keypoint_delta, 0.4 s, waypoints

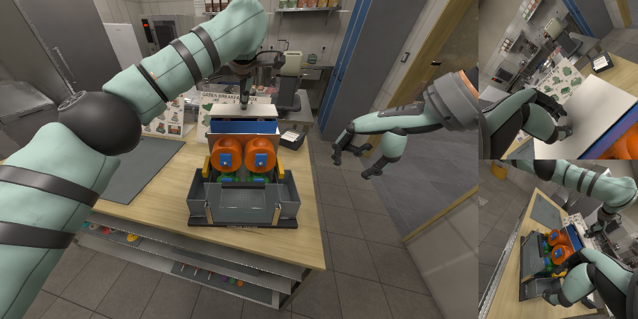R 189 179 201, 0 100 0, -68 0 73, 19, tips 13 17 104, 13 62 105, 5 37 62. L 12 170 477, -6 100 1, -1 1 -100, 15, tips 13 -23 105, 20 -50 105, 6 -50 105. Base. Camera 548, 0 63 78, 100 1 0

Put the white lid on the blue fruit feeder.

R500500500503500496497500503t500500500i500501499m500500500 L500503500500499513499499484t501484495i499505498m499511494 B500500500
